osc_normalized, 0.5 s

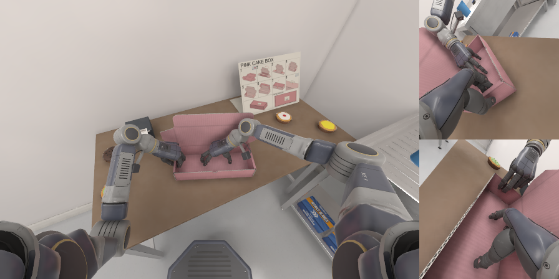R 484 -35 14, -3 1 -100, -5 100 2, 96, tips 16 -12 122, 23 106 124, 6 113 123, -10 40 66, -21 39 60. L 455 146 50, 11 -5 -99, -4 100 -6, 3, tips 16 -37 123, 25 -55 124, 5 -55 124, -10 -43 56, -22 -42 51. Base. Head 0 50. Camera 108 2 630, 64 0 -77, 0 -100 0

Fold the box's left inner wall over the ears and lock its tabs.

[-0.004, -0.002, 0.003, 0.000, 0.000, 0.000, -0.79, 0.000, 0.000, 0.000, 0.000, 0.000, 0.000, -0.001, -0.033, 0.000, 0.000, 0.000, 0.000, 0.000, 0.000, 0.000, -0.007, 0.001, -0.119, 0.000, 0.000, 0.000, 1.00, 0.000, 0.000, 0.000, 0.000, 0.000, 0.000, 0.000, 0.000, 0.000, 0.000, 0.000, 0.000, 0.000, 0.000, 0.000, 0.000, 0.000, 0.000, 0.000, 0.000]
